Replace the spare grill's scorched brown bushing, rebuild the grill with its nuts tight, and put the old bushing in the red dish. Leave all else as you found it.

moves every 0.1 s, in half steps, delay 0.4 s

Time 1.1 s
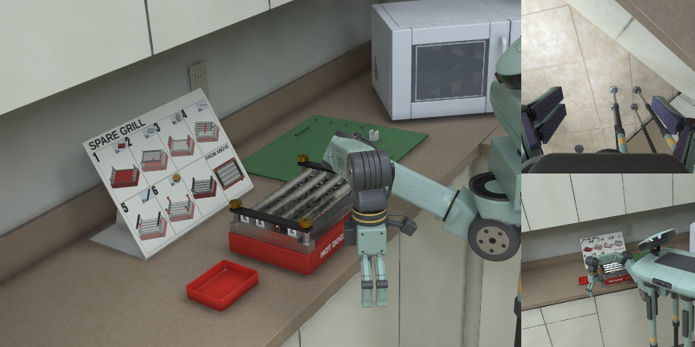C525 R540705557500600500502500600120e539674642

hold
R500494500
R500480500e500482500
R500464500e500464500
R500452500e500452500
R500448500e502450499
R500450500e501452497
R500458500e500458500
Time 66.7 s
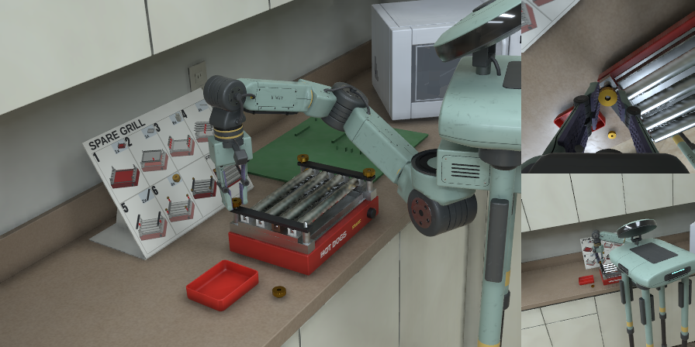C525 R474689630500600500584500554026e541660682

R498496501500390500500e496506499
R498496501500428500500
R498496501500470500500
hold
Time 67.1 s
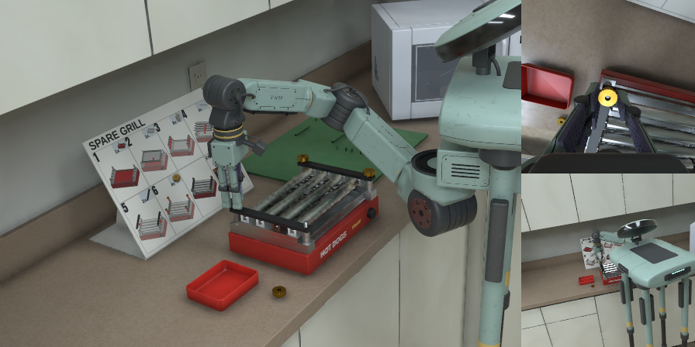C525 R474689630500600500517500599026e540660682

hold
hold
R497488499
R497476499
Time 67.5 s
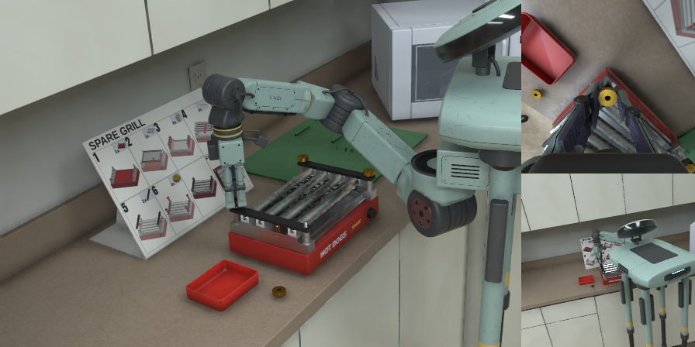C525 R474688630501600500484500599026e539661682

R495464497501504502500
R489464493501508502500
R474474485500514500500
R454488475500516500500
R433500461500518500500
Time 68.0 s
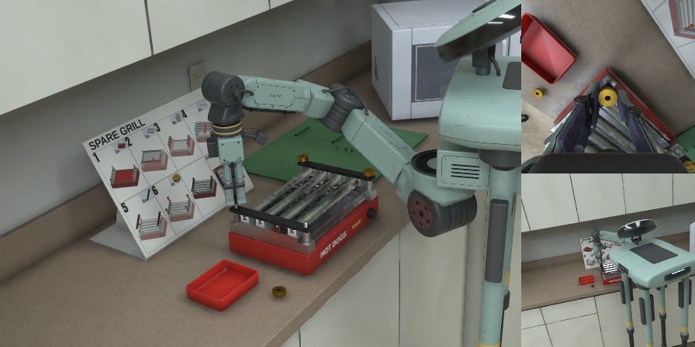C525 R474685630500600500484500599026e539659681

R418504453501518502500
R420516454501518502500
R431530461501518502500
R449554472501520502500
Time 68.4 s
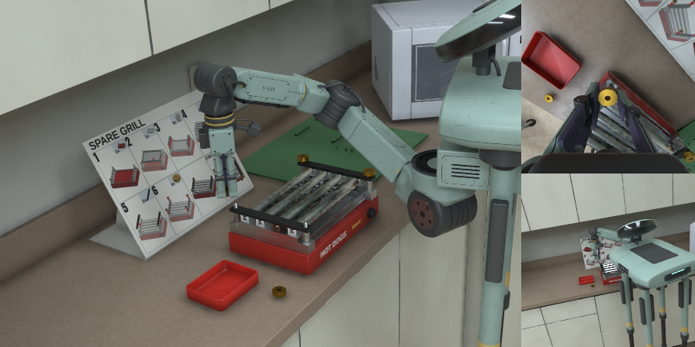C525 R467681626500600500494500600026e532655674

R467572481499518503500
R482592491499518503500
R492602496500518500500
R500598500500514500500
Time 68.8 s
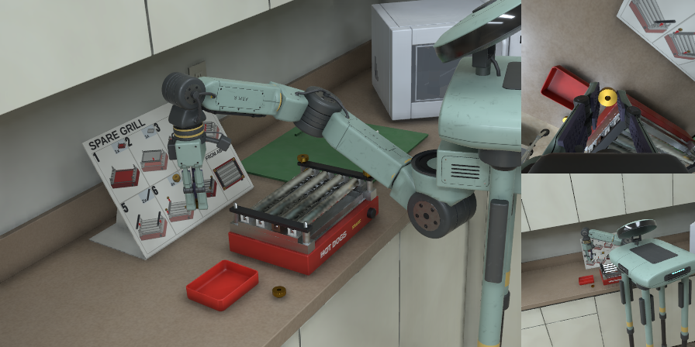C525 R452685617501600500507500600026e521657664

R502586499500510500500
R502564499498506501500
R500542500
R500526500
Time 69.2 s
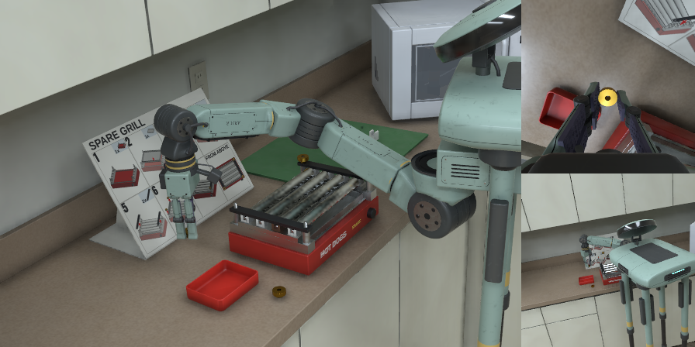C525 R449704616500600500520499598026e520665667

R500518500
R500512500
R500506500500500500515
R500502500500500500512
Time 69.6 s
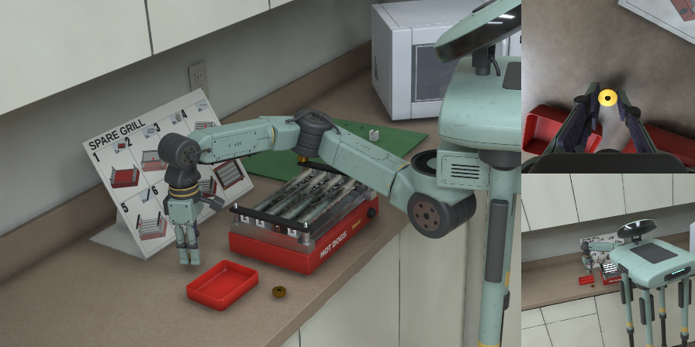C525 R449716616500600500523500597026e520671669

hold
hold
hold
hold
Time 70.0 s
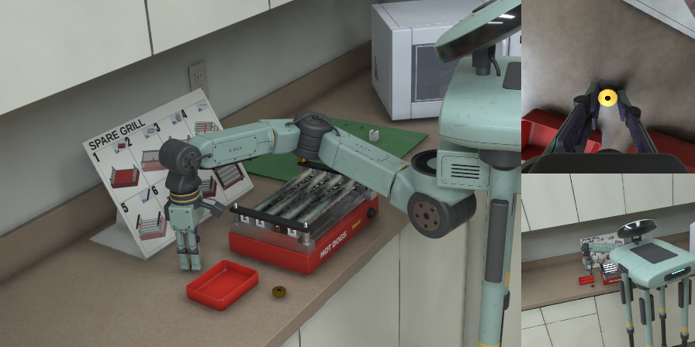C525 R449718616500600500523500597030e520671670

R500488500
R500474500
R500448500
R500426500
R502408499500504500500
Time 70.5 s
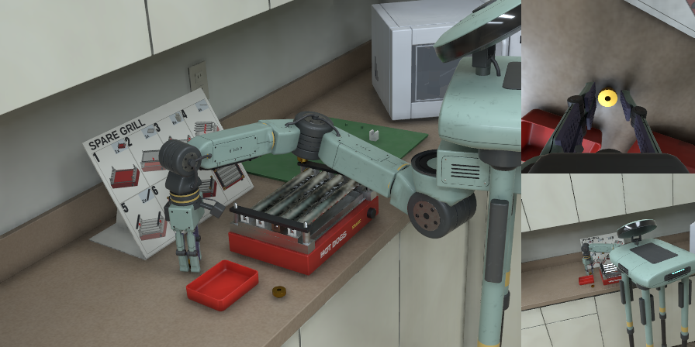C525 R449718616500600500523500597038e520671670

R506400500500508500500
R517408501502512499500
R532422500502516499500
R555442501500518500500
